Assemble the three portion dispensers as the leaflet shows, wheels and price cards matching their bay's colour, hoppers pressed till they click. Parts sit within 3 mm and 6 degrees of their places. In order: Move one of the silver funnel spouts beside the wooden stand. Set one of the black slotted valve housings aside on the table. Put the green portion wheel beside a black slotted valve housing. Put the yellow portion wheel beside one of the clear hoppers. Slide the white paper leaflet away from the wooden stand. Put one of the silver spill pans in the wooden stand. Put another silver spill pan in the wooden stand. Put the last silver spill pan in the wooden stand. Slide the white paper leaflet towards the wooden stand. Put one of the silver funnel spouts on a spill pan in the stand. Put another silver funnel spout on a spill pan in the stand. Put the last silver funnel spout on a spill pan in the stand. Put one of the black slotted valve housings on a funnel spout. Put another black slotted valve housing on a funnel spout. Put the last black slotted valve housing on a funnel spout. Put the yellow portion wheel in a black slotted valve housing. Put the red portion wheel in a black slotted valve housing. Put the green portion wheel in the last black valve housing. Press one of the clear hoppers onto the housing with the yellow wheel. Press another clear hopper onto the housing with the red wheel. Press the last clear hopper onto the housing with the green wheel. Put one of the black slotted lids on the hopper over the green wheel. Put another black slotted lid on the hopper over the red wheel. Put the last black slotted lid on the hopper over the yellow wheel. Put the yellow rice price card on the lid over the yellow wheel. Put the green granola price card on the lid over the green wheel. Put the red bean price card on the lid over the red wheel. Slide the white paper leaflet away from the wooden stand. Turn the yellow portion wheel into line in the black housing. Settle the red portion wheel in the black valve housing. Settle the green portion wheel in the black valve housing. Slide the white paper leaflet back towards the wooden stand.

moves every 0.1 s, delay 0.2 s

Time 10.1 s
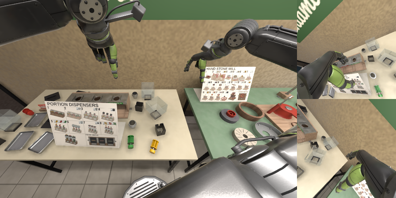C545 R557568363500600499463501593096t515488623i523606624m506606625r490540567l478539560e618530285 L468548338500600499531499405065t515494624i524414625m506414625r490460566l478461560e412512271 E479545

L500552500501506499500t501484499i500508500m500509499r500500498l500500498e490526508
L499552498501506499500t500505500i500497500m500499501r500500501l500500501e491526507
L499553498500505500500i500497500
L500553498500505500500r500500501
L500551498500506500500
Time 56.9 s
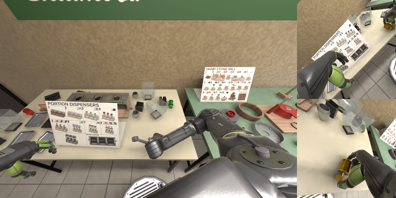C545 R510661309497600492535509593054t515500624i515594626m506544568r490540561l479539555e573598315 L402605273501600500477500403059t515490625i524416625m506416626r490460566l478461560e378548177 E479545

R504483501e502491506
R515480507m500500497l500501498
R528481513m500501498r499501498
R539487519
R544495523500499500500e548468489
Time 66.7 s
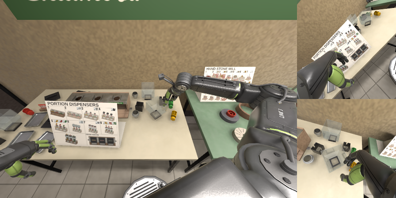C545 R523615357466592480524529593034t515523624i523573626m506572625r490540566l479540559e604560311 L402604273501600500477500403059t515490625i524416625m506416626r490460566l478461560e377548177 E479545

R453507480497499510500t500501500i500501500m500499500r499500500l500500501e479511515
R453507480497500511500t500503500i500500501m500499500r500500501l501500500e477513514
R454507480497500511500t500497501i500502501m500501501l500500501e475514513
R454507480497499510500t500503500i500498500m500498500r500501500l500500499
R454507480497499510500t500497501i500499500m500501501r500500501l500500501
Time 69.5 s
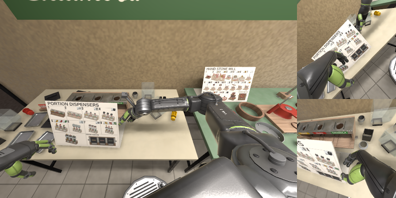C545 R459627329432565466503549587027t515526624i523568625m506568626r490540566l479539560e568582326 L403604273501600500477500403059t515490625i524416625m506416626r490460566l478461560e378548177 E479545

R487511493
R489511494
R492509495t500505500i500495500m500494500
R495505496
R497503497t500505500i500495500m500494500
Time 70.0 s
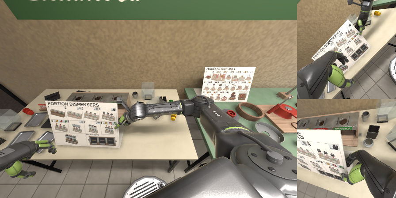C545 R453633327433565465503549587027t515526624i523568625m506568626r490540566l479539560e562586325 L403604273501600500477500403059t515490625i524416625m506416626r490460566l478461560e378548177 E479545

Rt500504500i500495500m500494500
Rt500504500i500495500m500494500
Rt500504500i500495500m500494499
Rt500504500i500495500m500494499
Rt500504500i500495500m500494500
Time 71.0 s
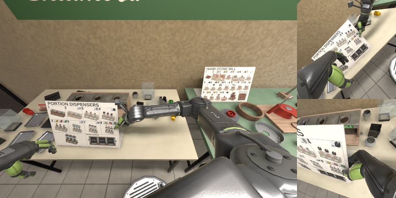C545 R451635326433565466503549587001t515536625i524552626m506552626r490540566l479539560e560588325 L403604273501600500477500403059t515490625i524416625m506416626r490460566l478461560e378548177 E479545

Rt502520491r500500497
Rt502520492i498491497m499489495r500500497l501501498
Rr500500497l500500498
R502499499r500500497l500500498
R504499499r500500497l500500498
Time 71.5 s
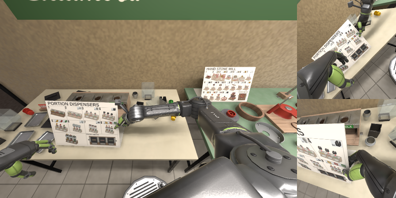C545 R451635326433565466503549587000t515539624i523552625m507552625r490540562l479540556e560588325 L403604273501600500477500403059t515490625i524416625m506416626r490460566l478461560e378548177 E479545

R508499499
R511499499r500501497l500501498e509496500
R514499498e512495500
R517499498
R520499497m498489494r499501499l500501498
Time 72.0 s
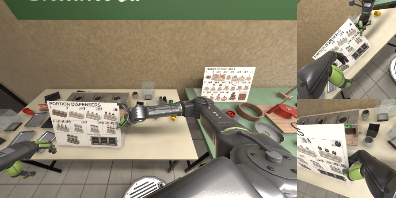C545 R454635326433565466503549587000t515539624i523552625m507551625r490540558l479540553e562588324 L403605273501600500477500403059t515490625i524416625m506416626r490460566l478461560e378548177 E479545

R524499497
R526499498
R528499498i499492496r500502499
R531499497
R533499497
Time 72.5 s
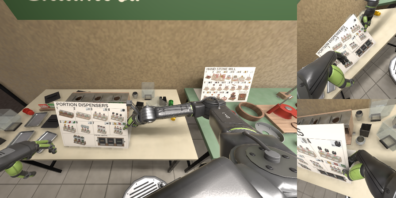C545 R466635325433565466503549587000t515539624i523552625m508551625r490541556l478541551e573586322 L403605273501600500477500403059t515490625i524416625m506416626r490460566l478461560e378548177 E479545

R535499497e532487489
R536499496e533486487
R538499496e535484484
R539499496
R541499496i498493497m497489493
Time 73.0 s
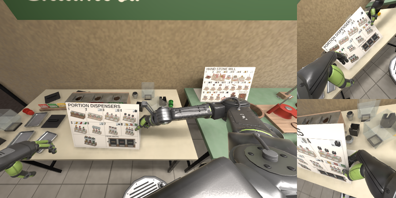C545 R484635323432565466503549587000t516539624i524552624m508551625r490543556l478542551e590581316 L403605273501600500477500403059t515490625i524416625m506416626r490460566l478461560e378548177 E479545

R541499496
R541499496
R541499496m501490494
R541499496
R542499496
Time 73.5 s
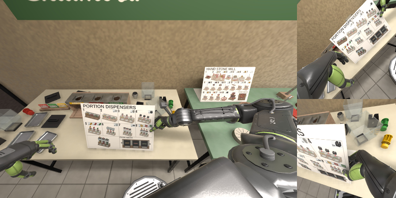C545 R506635322432565466503549587000t515539624i524552624m503551624r490543556l478542551e609570304 L402605273501600500477500403059t515490625i524416625m506416626r490460566l478461560e377548177 E479545

R540499496
R539499496
R537500497
R537500497
R534499497
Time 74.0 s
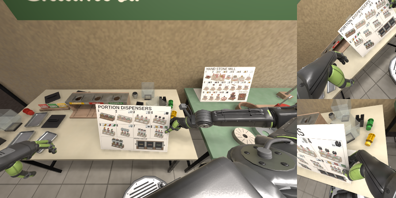C545 R528635320432565466503549587000t515539624i524552624m504552625r490543556l478542551e621557289 L402604273501600500477500403059t515490625i524416625m506416626r490460566l478461560e377548177 E479545

R533499497
R530500497e504485483
R528500498e504489483
R526499498e503489485
R524499498
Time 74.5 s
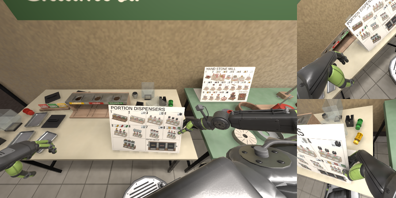C545 R546635319432565466503549587000t515539624i524552624m504552624r490543556l478542551e625546277 L402604273501600500477500403059t515490625i524416625m506416626r490460566l478461560e377548177 E479545

R519499498
R517499499
R513499499
R510499498
R507499499
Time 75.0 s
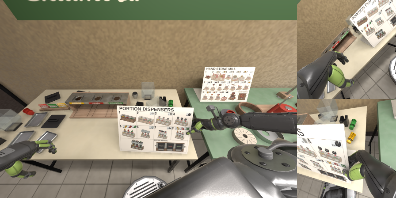C545 R557635318432565466503549587000t515539624i524552624m504552625r490543556l478542551e626542270 L402604273501600500477500403059t515490625i524416625m506416626r490460566l478461560e377548177 E479545

R505499500
hold
hold
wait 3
R498500500
Rt501520491i497492497m501489494
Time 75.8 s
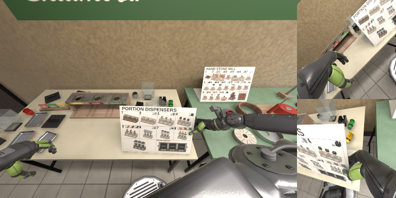C545 R560635318432565466503549587000t515539624i524552624m504552625r490543556l478542551e627541268 L402604273501600500477500403059t515490625i524416625m506416626r490460566l478461560e377548177 E479545

hold
hold
Rt500511496i499496498m498494497
Rt500500501i501500500m498500500
Rt500498500i501503500m498502500
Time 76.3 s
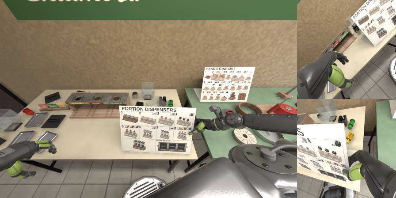C545 R560635318432565466503549587000t515539624i523552625m508551624r490543556l478542551e627542268 L402604273501600500477500403059t515490625i524416625m506416626r490460566l478461560e377548177 E479545

Rt500496500i501504500m500504500
Rt500494499i501508500m500509500r500499502l500499501
Rt500493500i500508501m500509501r500497503l501498505
Rt500497501r500498506l500499504
Rt500499500r500499504l501498504
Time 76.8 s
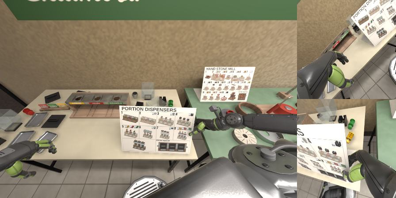C545 R560635318432565465503549587010t515533624i524558625m506558625r490542557l478541551e627542268 L402604273501600500477500403059t515490625i524416625m506416626r490460566l478461560e377548177 E479545

Rt500501500l500499504
Rr500500502l501499504
Rr500500502l500501503
Rr500500502l501500502
Rr500500502l500500501
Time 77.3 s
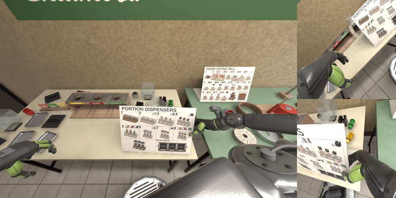C545 R560635318432565466503549587016t515531624i524562626m506562625r490540562l479539558e627542268 L402604273501600500477500403059t515490625i524416625m506416626r490460566l478461560e377548177 E479545

R503496502r500500502
R509490505r500500502
R515481507
R519471509
R522463508501499500500
R526459504503498498500
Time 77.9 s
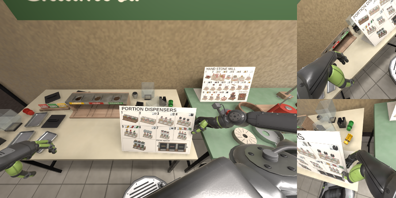C545 R563631320432565466503549587016t515531624i524562626m506563625r490540566l478539560e627540264 L402604273501600500477500403059t515490625i524416625m506416626r490460566l478461560e377548177 E479545

R524457500506497497500
R517454496508495496500
R501454491508495495500
R480459486507496496500
R467462490506496496500
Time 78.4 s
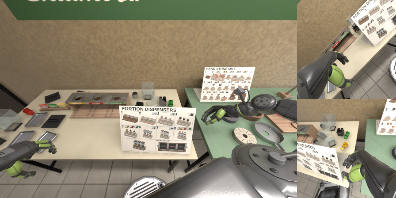C545 R576609322437571469501541591016t515531624i524562626m506563625r490540566l478539560e626534248 L402604273501600500477500403059t515490625i524416625m506416626r490460566l478461560e377548177 E479545

R463464502506496496500
R462469515507495496500
R461479525507496497500
R458488530507496497500
R455495530506496497500e503511558
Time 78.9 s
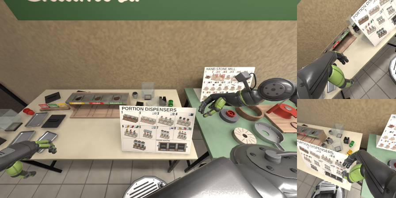C545 R561589321446580474496528596016t515531624i524562626m506563625r490540566l478539560e624526245 L402604273501600500477500403059t515490625i524416625m506416626r490460566l478461560e377548178 E479545

R453498526506496497500e501523561
R453499520507496497500e498538561
R454499514507497497500e493560563
R457498509507498497500e484576563
R459499505506498497500e472571559
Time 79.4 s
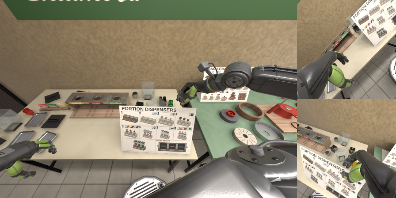C545 R536586334454586480490518598016t515531624i524562626m506563625r490540566l478539560e624536275 L402604273501600500477500403059t515490625i524416625m506416626r490460566l478461560e377548177 E479545

R455499502506498497500e459558558
R449499499507497497500
R446500496507496496500
R446501494507496496500e439519544
R448506489507496496500e441512535
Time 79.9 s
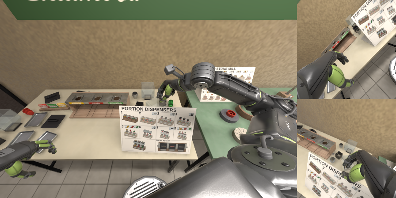C545 R511585337459591489486506599016t515531624i524562626m506563625r490540566l478539560e605570308 L402604273501600500477500403059t515490625i524416625m506416626r490460566l478461560e377548177 E479545

R452512482508496496500e443512526
R458517475508496496500
R463521469507496496500
R467524467507496496500
R468526466507496496500
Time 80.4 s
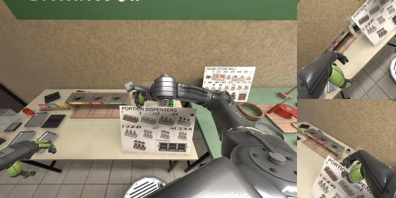C545 R485591330468595499478494597016t515531624i524562626m506563625r490540566l478539560e573579325 L403604273501600500477500403059t515490625i524416625m506416626r490460566l478461560e378548177 E479545

R468526466506496496500
R468525467506496496500e451512495
R468527467507496496500e452511492
R469528469507497497500e455512488
R469532472506496497500e460512485
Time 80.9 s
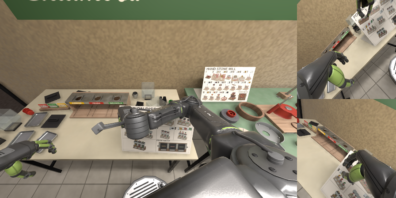C545 R466605312475596509470484594016t515531624i524562626m506563625r490540566l478539560e546588325 L403604273501600500477500403059t515490625i524416625m506416626r490460566l478461560e378548177 E479545

R470537478507496496500
R472541486507496496500
R475544491506496496500
R477544495506496497500
R479543497506496497500
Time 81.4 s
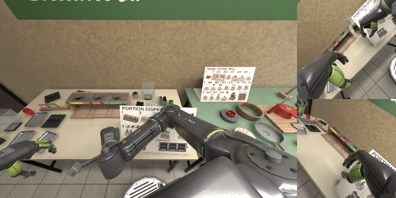C545 R449625299481596521462474589016t515531624i524562626m506563625r490540566l478539560e526595317 L403604273501600500477500403059t515490625i524416625m506416626r490460566l478461560e378548177 E479545

R485536498505497498500e492515483
R492527499e500518484
R497519500e504516487
R500512500500500500500e504512491
R502505500e503506495
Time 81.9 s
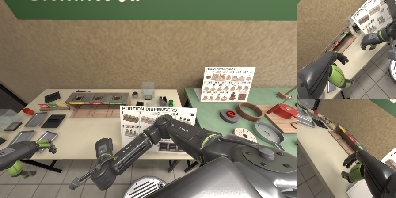C545 R439646298485595529456467584016t515531624i524562626m506563625r490540566l478539560e521603308 L403604273501600500477500403059t515490625i524416625m506416626r490460566l478461560e378548177 E479545

R502501500e501503498
hold
hold
hold
hold
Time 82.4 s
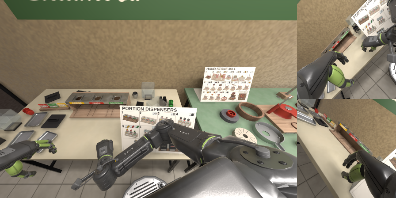C545 R439649298485595529456467584016t515531624i524562626m506563625r490540566l478539560e522606306 L403604273501600500477500403059t515490625i524416625m506416626r490460566l478461560e378548177 E479545

hold
R502499500
hold
R502499499
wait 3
B500503499
B501507498
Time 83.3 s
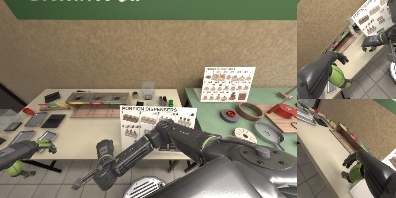C545 R439649298485595529456467584016t515531624i524562626m506563625r490540566l478539560e522606306 L403604273501600500477500403059t515490625i524416625m506416626r490460566l478461560e378548177 E479545

B502512497
B502516495
B502521494
B503525493
B504528492
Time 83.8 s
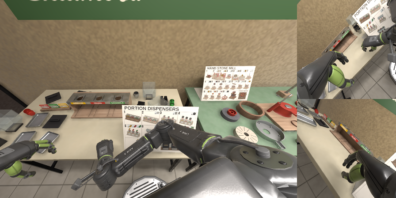C545 R439649297485595529456467584016t515531624i524562626m506563625r490540566l478539560e522606306 L402604273501600500477500403059t515490625i524416625m506416626r490460566l478461560e379548177 E479545

B504532490
B504536489
B505540488
B506543488
B506546487
